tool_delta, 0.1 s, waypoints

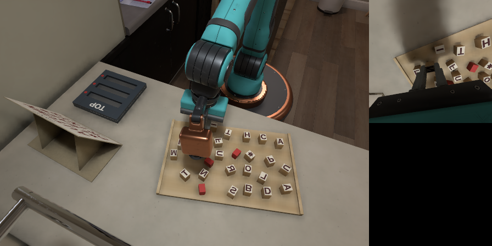R 56 534 397, 0 100 0, 96 0 -28, 21. Camera 1363, 1 79 61, 100 -2 0

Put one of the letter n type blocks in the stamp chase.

R500496484500500499479
